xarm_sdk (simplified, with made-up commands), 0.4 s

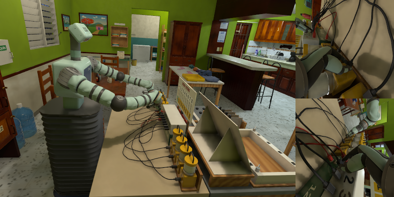R 618 -46 119, 42 0 -91, 0 100 0, 2, tips 14 29 105, 14 50 105, 6 38 52. L 617 230 45, 42 16 -89, 0 98 18, 2, tips 14 -29 105, 14 -50 106, 5 -38 53. Base. Camera 390 -1160 676, 10 92 -37, 99 -8 6
right.set_servo_cartesian([618.5, -46.3, 119.1, 179.9, 24.9, 179.9])
right.set_gripper_position(20)
right.move_thumb(14.2, 29.1, 104.6)
right.move_index(13.8, 49.7, 105.4)
right.move_middle(5.7, 37.5, 52.4)
left.set_servo_cartesian([617.0, 229.8, 45.1, 168.8, 24.6, 175.2])
left.set_gripper_position(20)
left.move_thumb(14.0, -29.3, 104.6)
left.move_index(14.1, -49.8, 105.5)
left.move_middle(5.2, -37.8, 52.5)
base.move(0.0, 0.0, 0.0)

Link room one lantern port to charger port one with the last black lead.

right.set_servo_cartesian([624.9, -48.4, 116.4, 180.0, 24.9, 179.8])
right.set_gripper_position(0)
right.move_thumb(16.5, 52.2, 94.5)
right.move_index(18.0, 26.8, 94.4)
right.move_middle(5.7, 37.5, 53.4)
left.set_servo_cartesian([623.0, 230.4, 43.1, 168.8, 24.6, 175.3])
left.set_gripper_position(4)
left.move_thumb(17.0, -53.4, 93.6)
left.move_index(17.9, -26.8, 94.5)
left.move_middle(5.2, -37.8, 53.5)
base.move(0.1, 0.0, 0.0)
